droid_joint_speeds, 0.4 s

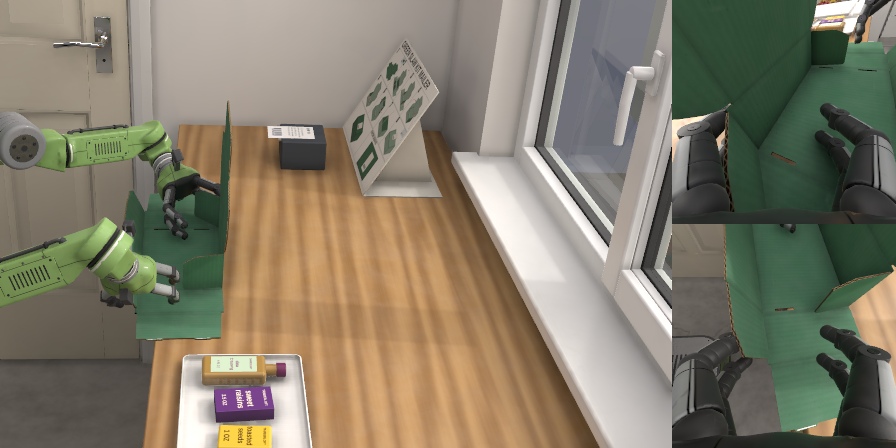R joints -4 -15 67 59 79 -115 52, 524 2 41, 16 67 -73, 99 -7 15, 80, tips 19 -48 147, 18 48 147, -18 48 146, -18 -48 147. L joints 36 6 63 16 103 -109 18, 607 293 38, 53 -77 -37, -85 -50 -18, 80, tips 18 48 147, 18 -48 147, -18 -48 147, -18 47 147. Torso joints 602. Base. Camera 730 -1438 954, 8 88 -47, 100 -5 7

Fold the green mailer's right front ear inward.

[-0.14, 0.51, -0.17, -0.35, -0.12, 0.14, 0.02, 0.36, 0.000, 0.000, 0.000, 0.000, 0.000, 0.000, 0.000, 0.000, 0.000, 0.000, 0.000, 0.000, 0.00, 0.00, 0.00, 0.00, 0.00, 0.00, 0.00, 0.39, 0.000, 0.000, 0.000, 0.000, 0.000, 0.000, 0.000, 0.000, 0.000, 0.000, 0.000, 0.000, 0.000, 0.000, 0.000, 0.000]
